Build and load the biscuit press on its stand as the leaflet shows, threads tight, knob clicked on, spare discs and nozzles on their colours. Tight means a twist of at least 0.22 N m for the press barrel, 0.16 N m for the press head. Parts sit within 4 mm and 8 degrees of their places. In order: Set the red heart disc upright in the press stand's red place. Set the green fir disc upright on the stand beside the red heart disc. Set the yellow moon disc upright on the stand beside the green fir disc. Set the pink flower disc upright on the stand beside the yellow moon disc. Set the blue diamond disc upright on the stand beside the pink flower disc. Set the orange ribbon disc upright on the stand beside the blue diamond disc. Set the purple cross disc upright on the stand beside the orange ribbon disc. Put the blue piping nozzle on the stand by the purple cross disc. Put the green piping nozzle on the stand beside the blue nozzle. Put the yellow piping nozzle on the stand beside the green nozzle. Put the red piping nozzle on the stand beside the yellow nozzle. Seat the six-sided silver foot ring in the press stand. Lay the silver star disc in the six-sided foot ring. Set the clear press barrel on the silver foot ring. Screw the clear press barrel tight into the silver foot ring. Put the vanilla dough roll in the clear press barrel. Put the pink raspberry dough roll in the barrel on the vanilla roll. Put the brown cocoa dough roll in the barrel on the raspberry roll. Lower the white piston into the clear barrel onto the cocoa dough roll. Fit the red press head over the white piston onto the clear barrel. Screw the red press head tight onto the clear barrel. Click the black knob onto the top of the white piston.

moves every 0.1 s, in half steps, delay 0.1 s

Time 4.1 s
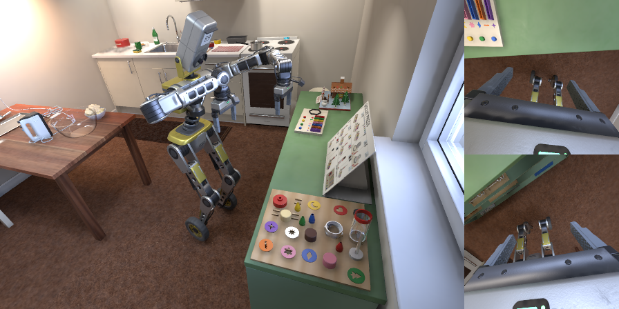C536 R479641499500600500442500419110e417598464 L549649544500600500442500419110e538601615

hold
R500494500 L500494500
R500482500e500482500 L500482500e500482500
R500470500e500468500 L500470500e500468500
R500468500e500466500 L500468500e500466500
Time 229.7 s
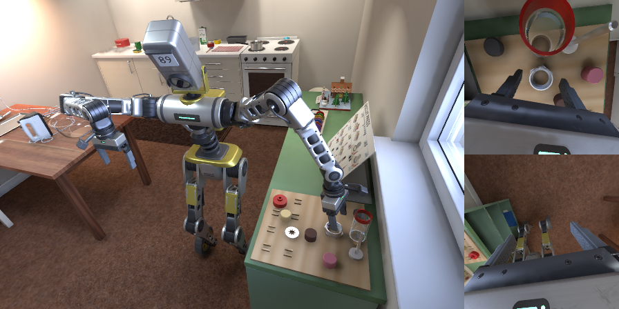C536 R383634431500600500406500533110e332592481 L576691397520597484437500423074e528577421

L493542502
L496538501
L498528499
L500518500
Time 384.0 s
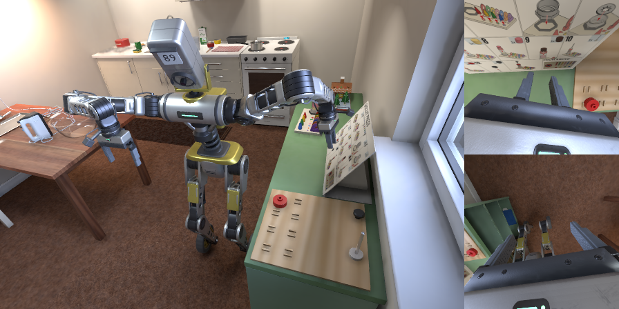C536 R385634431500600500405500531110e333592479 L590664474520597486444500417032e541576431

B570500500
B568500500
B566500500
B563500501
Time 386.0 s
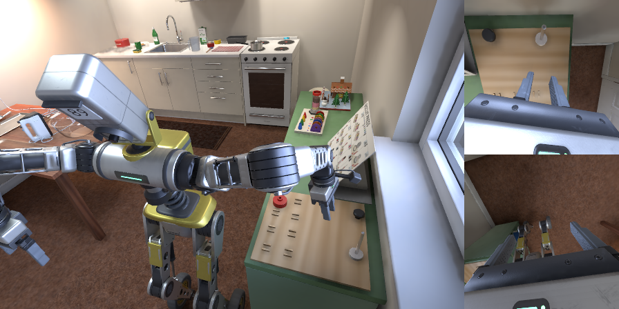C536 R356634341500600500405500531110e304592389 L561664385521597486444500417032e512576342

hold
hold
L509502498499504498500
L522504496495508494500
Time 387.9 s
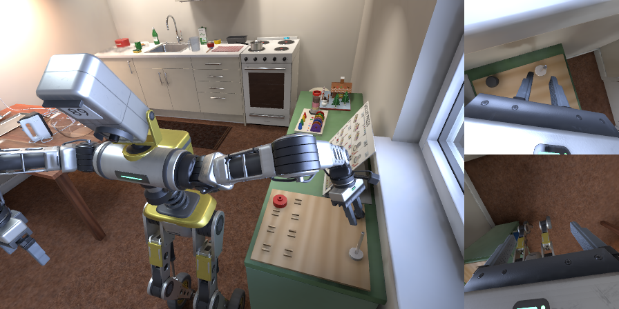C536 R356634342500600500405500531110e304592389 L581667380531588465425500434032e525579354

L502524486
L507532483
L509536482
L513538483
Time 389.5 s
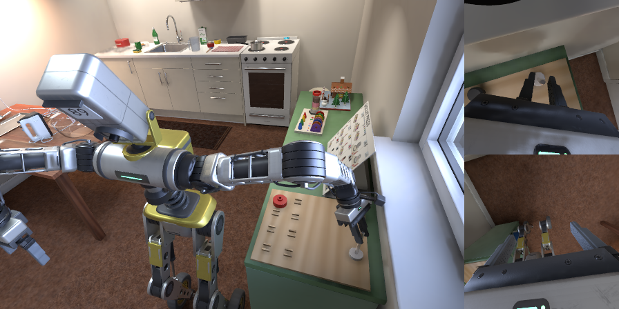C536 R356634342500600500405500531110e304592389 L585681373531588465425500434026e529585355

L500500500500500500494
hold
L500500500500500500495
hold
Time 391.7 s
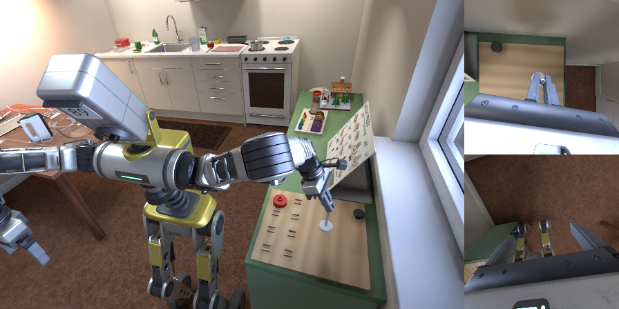C536 R356634342500600500405500531110e304592389 L560656386542588478453500412009e508572343

L464442529500466500500e471534456
L464444529499466502500e480536463
L465446527499468502500e483528472
L467452526500472500500e486516483
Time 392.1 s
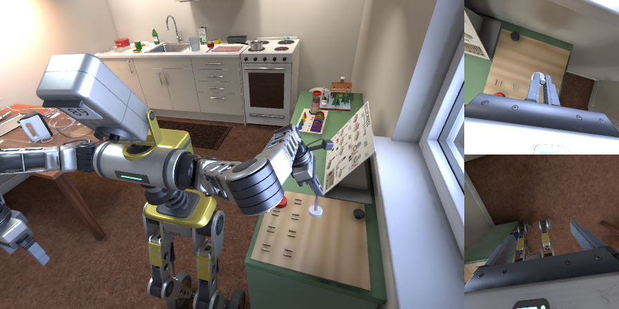C536 R356634342500600500405500531110e304592389 L553645391546588488474500403009e502580332

L475464520500478500500
L486478513500486500500
L494490505
hold
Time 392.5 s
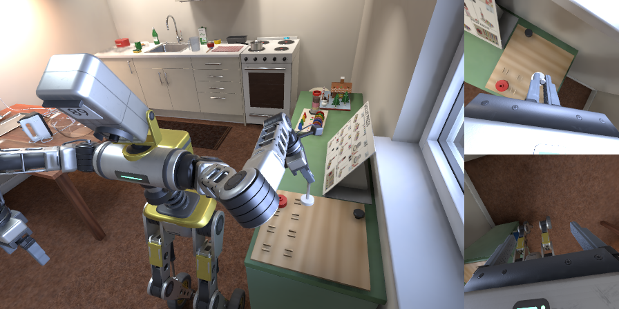C536 R356634342500600500405500531110e304592389 L547636396547588496493500400009e500582330

hold
hold
B497500500
B492500500
B486500500
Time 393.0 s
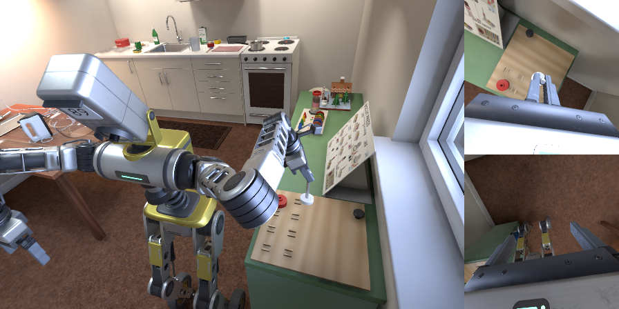C536 R356635342500600500405500531110e304592390 L547635397547588497494500400009e499582330

B480500500
B475500500
B470500500
B465500500
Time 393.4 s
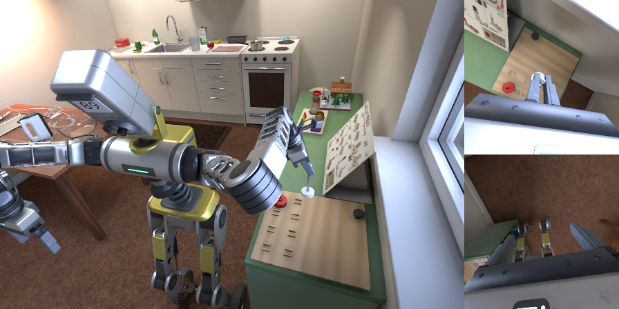C536 R359634351500600500405500531110e306592397 L550635406547588497494500400009e502582337

B460500500
B455500500
B450500500
B446500500
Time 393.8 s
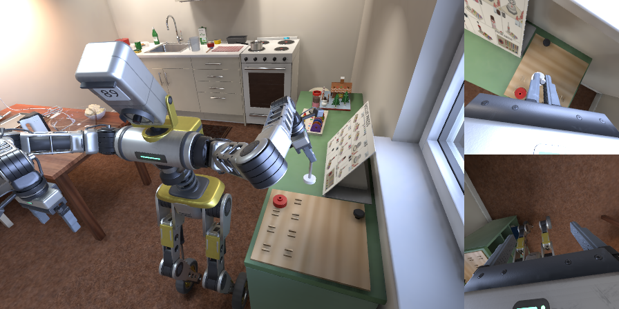C536 R365634368500600500405500531110e312592413 L556635423547588497494500400009e507582354

B443500500
B440500500
B436500500
B433500500
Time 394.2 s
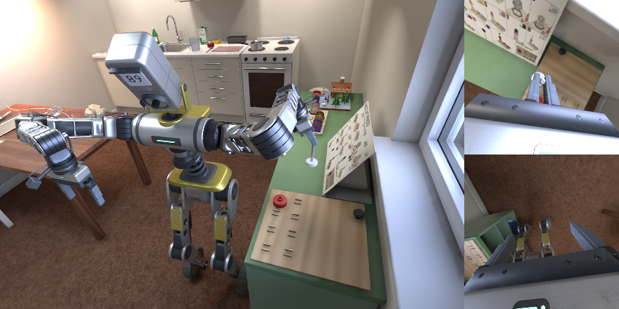C536 R373634392500600500405500531110e319592437 L563635447547588497494500400009e515582377

B431500500
B429500500
B428500500
B427500500
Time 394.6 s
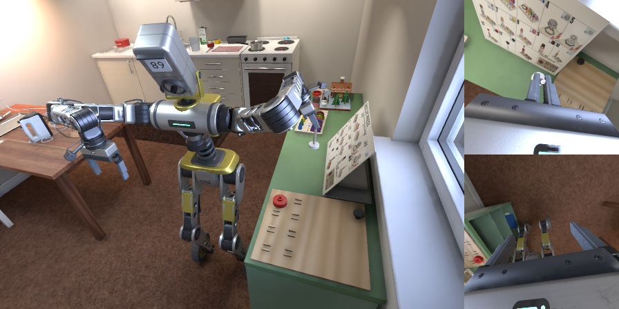C536 R381634417500600500405500531110e328592465 L572635472547588497494500400009e524582405

B426500500
B425500500
B425500500
B426500500
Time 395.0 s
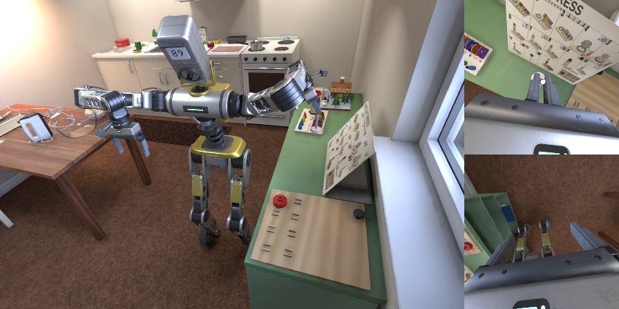C536 R391634448500600500405500531110e338592496 L582635503547588497494500400009e534582436

B427500500
B429500500
B431500500
B433500501
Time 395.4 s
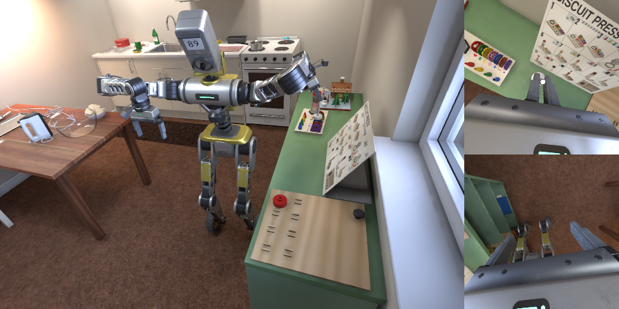C536 R402634481500600500405500531110e348592526 L593635536547588497494500400009e544582466

B436500501
B439500500
B442500499
B446500500
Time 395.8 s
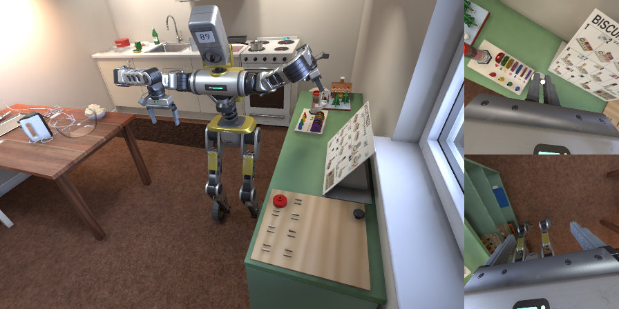C536 R411634507500600500405500531110e357592552 L601635563547588497494500400009e553582492

B451500500
B455500500
B459500500
B464500500
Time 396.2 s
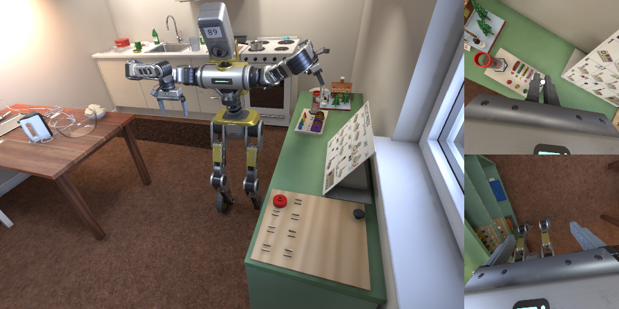C536 R417634527500600500405500531110e364592573 L608635582547588497494500400009e559582513

B469500500
B475500500
B480500500
B486500500
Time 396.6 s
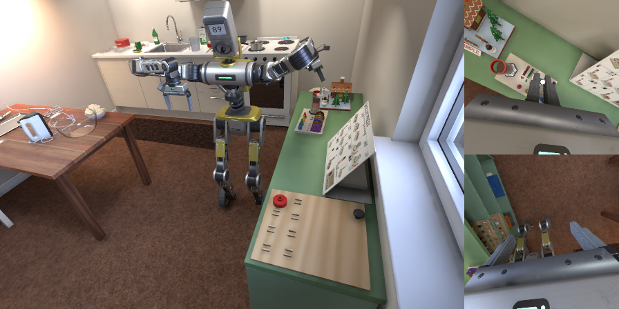C536 R421634539500600500405500531110e368592586 L612635595547588497494500400009e564582526

B492500500
hold
hold
hold
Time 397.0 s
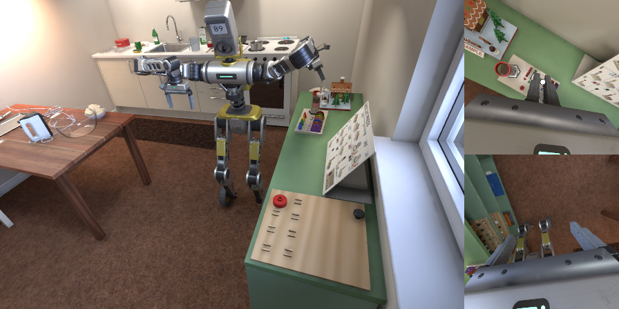C536 R422634542500600500405500531110e369592590 L612635597547588497494500400009e565582530

hold
hold
L501500504500494500500
L502500509500488500500
L506500514500478500500
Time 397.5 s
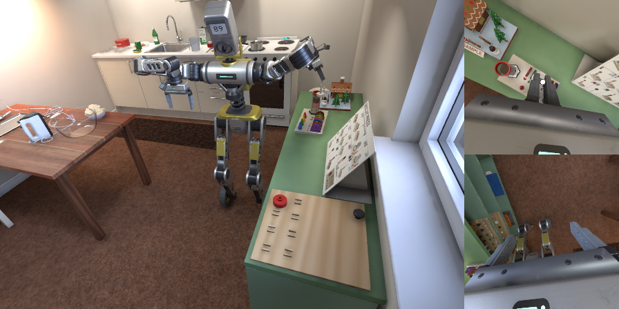C536 R422634542500600500405500531110e369592590 L612635597547588497494500400009e565582530

L507498521500468500500
L508498523500464500500
L507500525500464500500
L505500524500464500500
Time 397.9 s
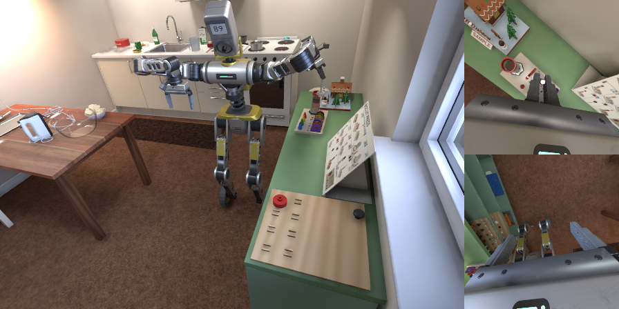C536 R422634542500600500405500531110e369592590 L614635601547588506513500401009e566586529

L505500526500462500500
L505498526500462500500
L504500528500462500500
L502500530500462500500
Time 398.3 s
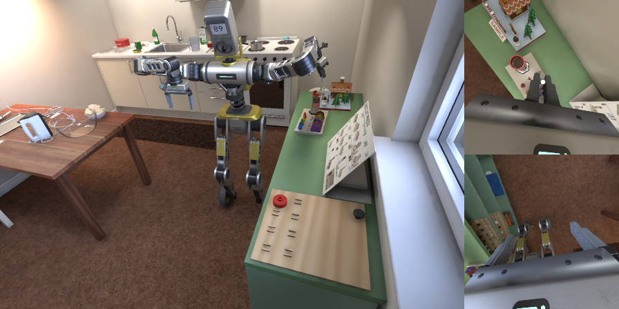C536 R422634542500600500405500531110e369592590 L615635607542588520543500410009e568590528

L500500529502462501500
L498500529502462501500e509502505
L500500529500462500500e504482509
L500500529501464498500e504478514
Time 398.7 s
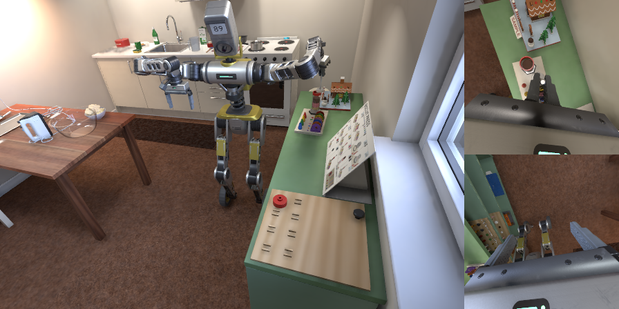C536 R422634542500600500405500531110e369592590 L615635613534588532567501426009e572593528

L498498529501464498500e509486513
L498498529500464500500e517494513
L498500529500462500500e518492516
L498500529500462500500e518492516
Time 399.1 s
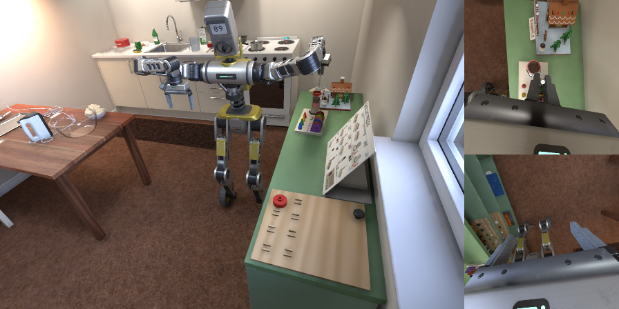C536 R422634542500600500405500531110e369592590 L615635620525588540585500447009e574590531

L499500527500462500500e520492518
L499500527500462500500e523494521
L499500527500464500500e523494521
L497500524501468498500e522500519
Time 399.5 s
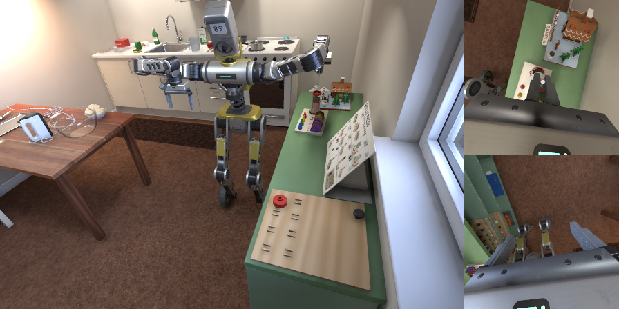C536 R422634542500600500405500531110e369592590 L615635626512588545596500473009e578588535

L499500518501474498500e521508514
L499500512500484500500e514504510
L500498506500492500500e504494507
Le497488503
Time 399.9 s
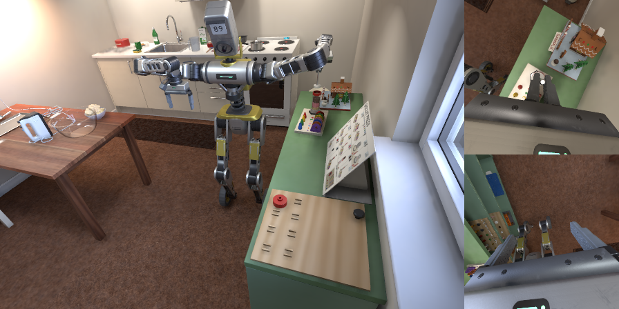C536 R422634542500600500405500531110e369592590 L614635630504588547600500492009e582589538

Le495486503
hold
hold
hold
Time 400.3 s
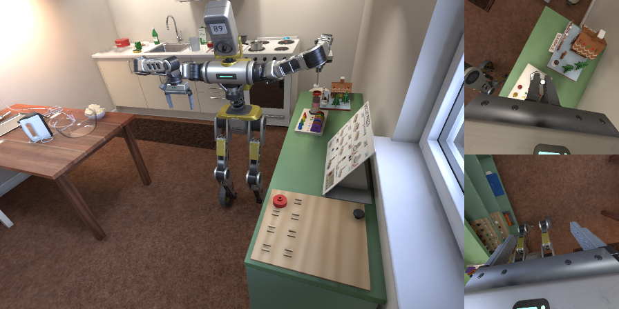C536 R422634542500600500405500531110e369592590 L614635630504588547600499493009e582586539

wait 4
L499500498
hold
hold
hold
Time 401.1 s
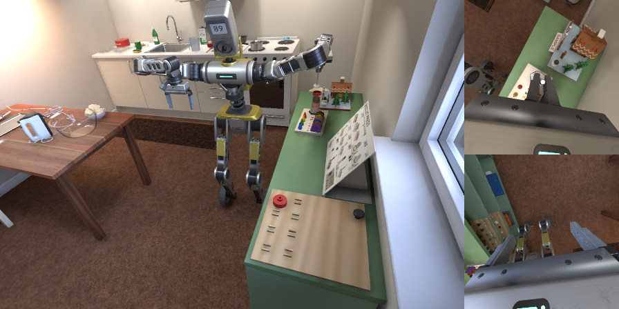C536 R422634542500600500405500531110e369592590 L614635630504588547600499493009e581586539

L502510499
L504520499
L504526499501500502500
L503528497
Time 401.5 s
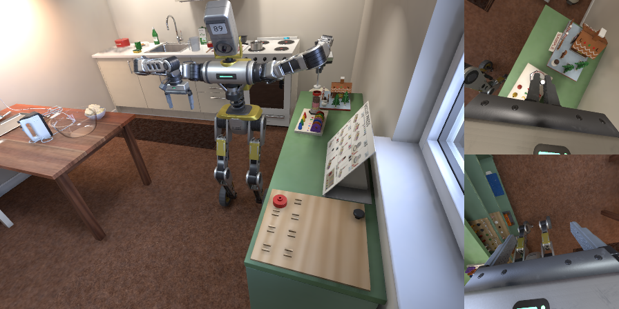C536 R422634542500600500405500531110e369592590 L615637630504588547600500493009e582587539

L502526499500500500500
L500522500
L500516500
L501512498
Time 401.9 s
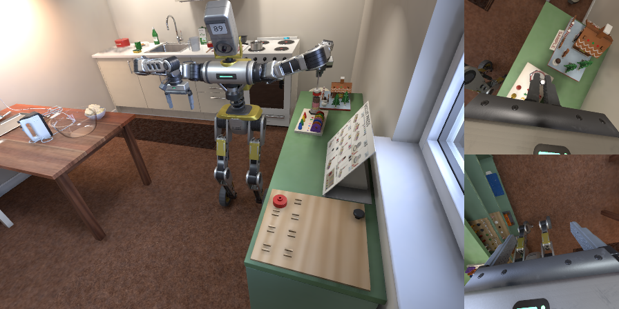C536 R422634542500600500405500531110e369592590 L615642629503588547600500493009e582588539

L500506500
hold
hold
L500504500
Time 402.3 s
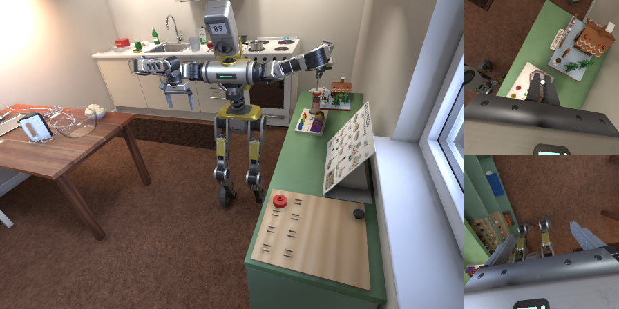C536 R422634542500600500405500531110e369592590 L615644629503588547600500493009e583588539

L500510500
L500518500
L500526500
L500526500
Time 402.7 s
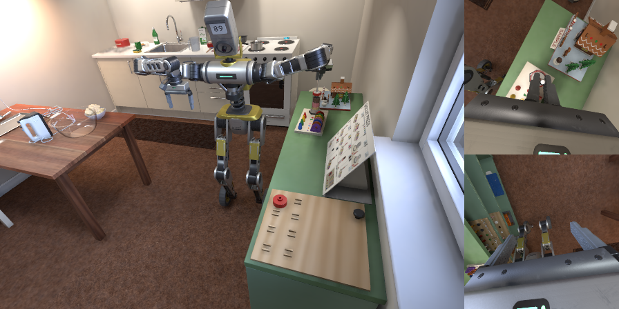C536 R422634542500600500405500531110e369592590 L615646629503588547600500493009e583588539

L499522498
L500514500
L500508500
hold
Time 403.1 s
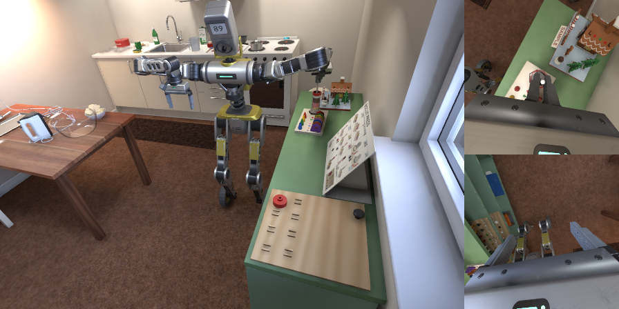C536 R422634542500600500405500531110e369592590 L615651630503588547600500493009e584589539

hold
L500500500500500500521
hold
hold
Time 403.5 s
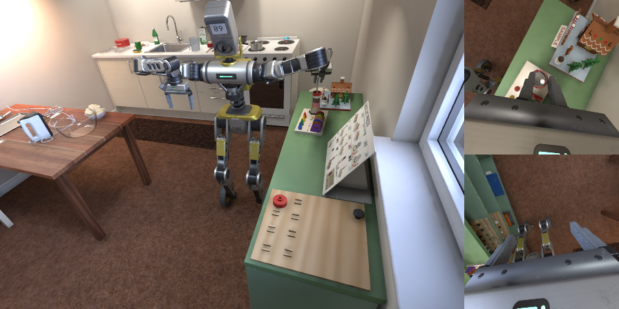C536 R422634542500600500405500531110e369592590 L615652630503588547600500493027e584589539

hold
L500498500
L500494500
L500488500
L500474500
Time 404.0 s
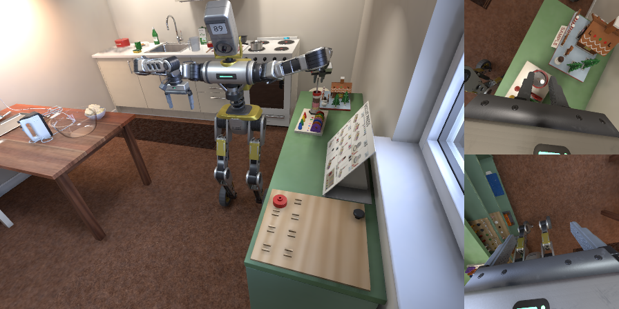C536 R422634542500600500405500531110e369592590 L615651630503588547600500493030e584589539

L499460498500500500508
L493454494498500499500
L485458487494498500500
L474476476487498500500
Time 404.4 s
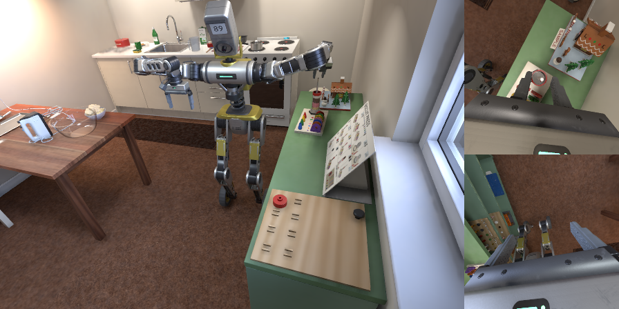C536 R422634542500600500405500531110e369592590 L614642629503589546600500493038e582588538

L467496470485498502500
L470506473487498500500
L478508481491498502500
L490506491
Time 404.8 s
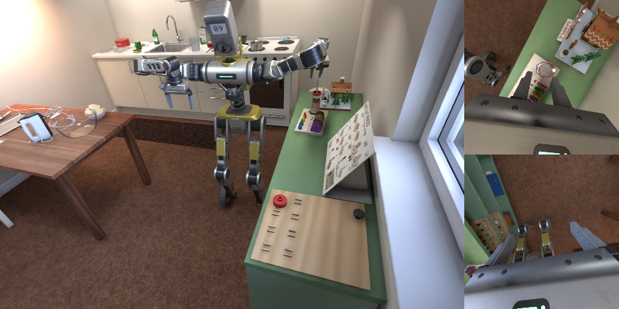C536 R422634542500600500405500531110e369592590 L608641623502593538600500495038e578585537

L497504497
hold
hold
hold
B503500500
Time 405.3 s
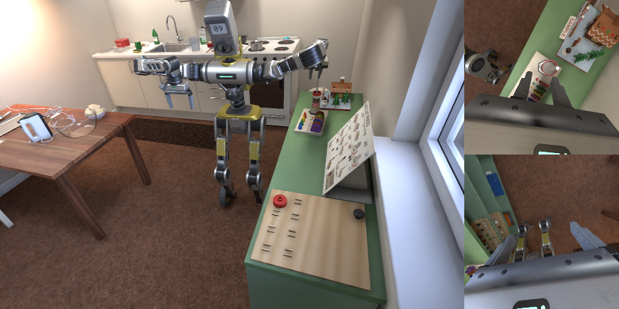C536 R422634542500600500405500531110e369592590 L607642622501593537600500495038e577584536

B509500500
B515500500
B521500500
B527500499
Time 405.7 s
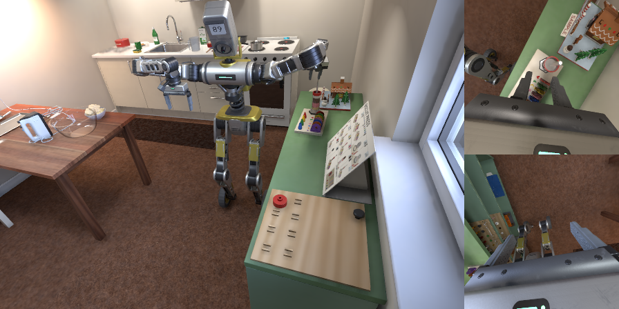C536 R420634538500600500405500531110e368592587 L606642618501593537600501495038e576584533

B532500499
B538500500
B543500500
B548500499
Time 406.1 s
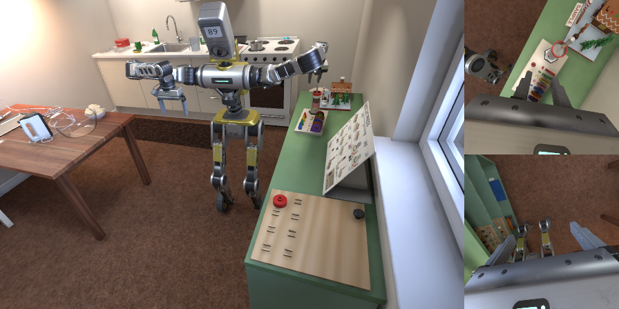C536 R416634526500600500405500531110e364592574 L602642606501593537600501495038e572584520

B552500499
B556500499
B560500499
B564500499
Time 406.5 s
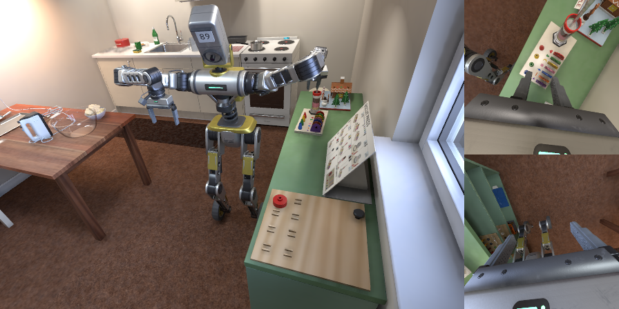C536 R408634502500600500405500532110e357592553 L594642581501593537600501495038e565584499

B567500499
B569500499
B571500499
B572500500
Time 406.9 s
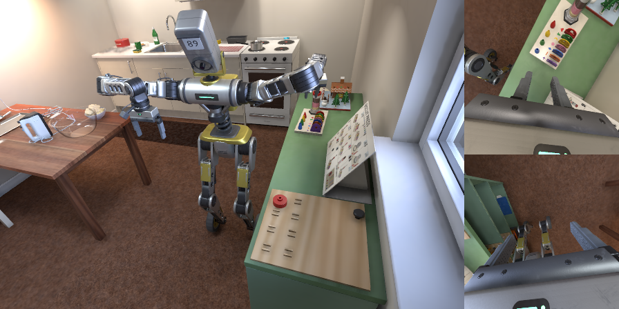C536 R399634475500600500405500532110e348592526 L585642553502593537600501494038e555584471

B573500499
B574500499
B575500499
B574500499
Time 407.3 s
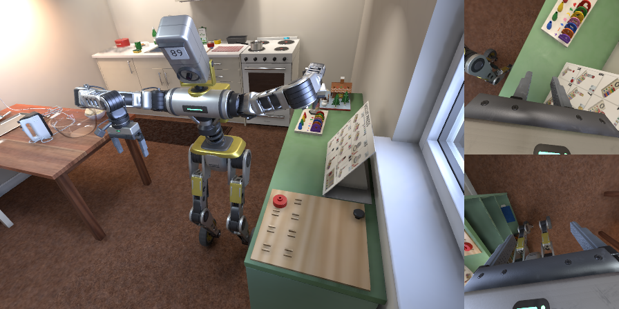C536 R389634444500600500405500532110e338592497 L575642523502593537600501494038e545584441

B573500499
B571500499
B569500499
B567500499
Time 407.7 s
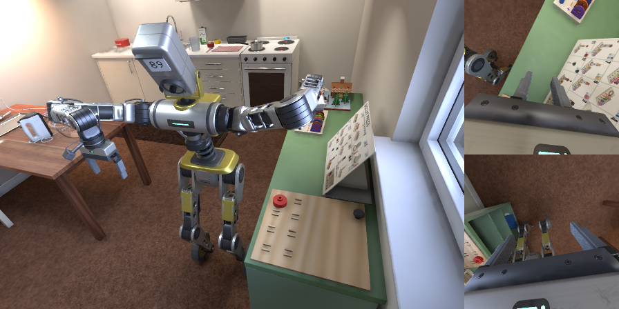C536 R378634415500600500405500532110e327592467 L565642493502593537600500494038e535584411

B564500499
B560500499
B557500500
B553500500
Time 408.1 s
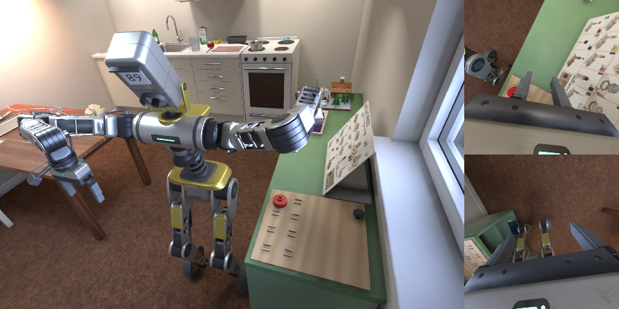C536 R369634389500600500405500533110e318592441 L556642466502593537600500493038e525584384

B548500499
B543500499
L501500502 B538500499
B533500500
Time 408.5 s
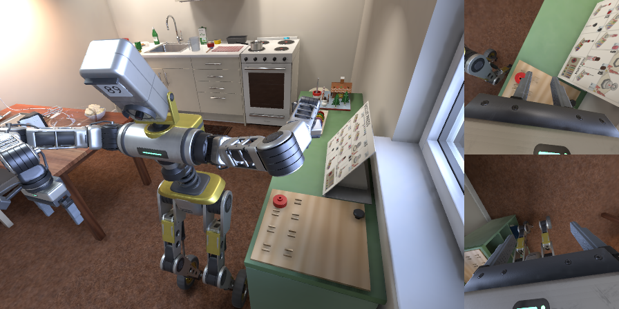C536 R363634370500600500406500533110e311592421 L549642447502593537600500493038e518584364

B527500500
B521500500
B515500500
B509500500
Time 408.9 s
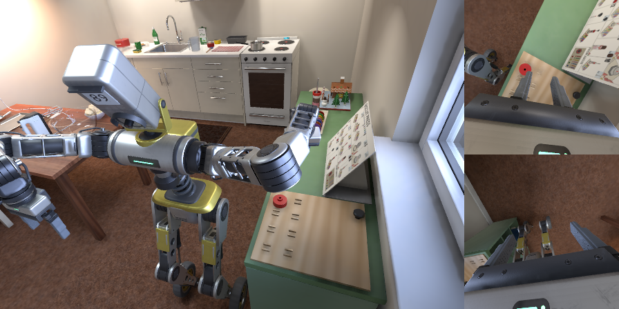C536 R359634360500600500406500533110e307592409 L546642437502593537600500493038e514584352

hold
hold
L499502502
L496516501496500501500
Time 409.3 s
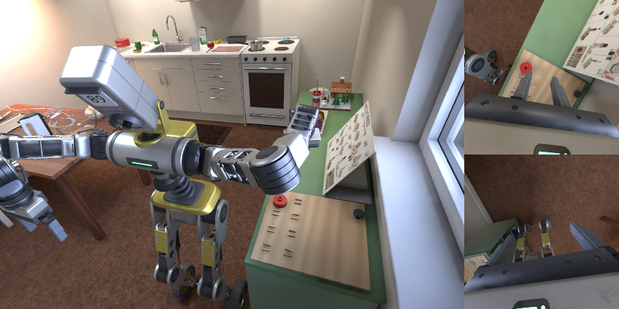C536 R358634359500600500406500533110e307592407 L545642435502593537600500493038e514584350

L489534501492498500500
L481564507485496500500
L474586509479494500500
L470598510477494502500
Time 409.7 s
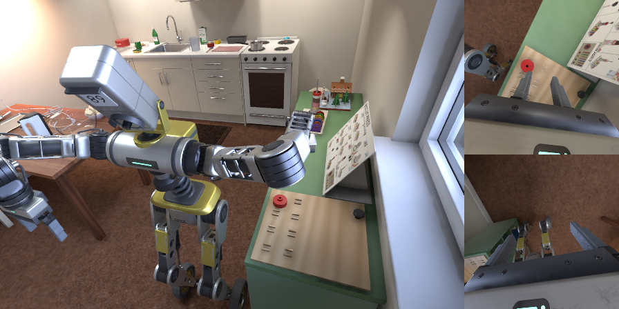C536 R358634359500600500406500533110e307592407 L543649436502595531600500495038e517583353

L471600508475494499500
L471602508475494499500
L470600510477494500500e571556562
L475586507479496500500e562580543
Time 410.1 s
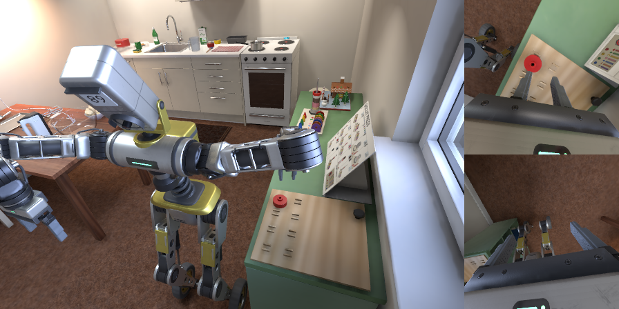C536 R358634359500600500406500533110e307592407 L537671438500599513600500499038e530585367

L480566505484498499500e545582530
L487540502490498499500e525556520
L493520502
L498508499498500499500
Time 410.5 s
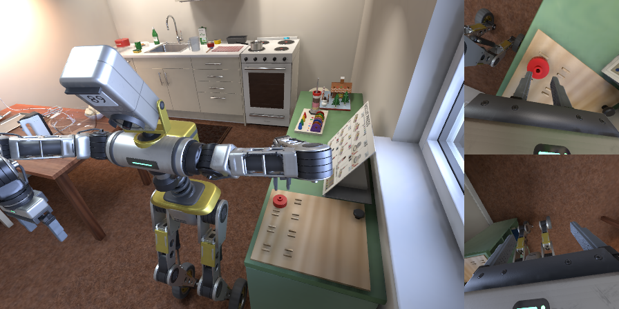C536 R359634359500600500406500533110e307592407 L532686439500600500600500502038e540600374

L500502500
hold
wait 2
L498506499
L497516497
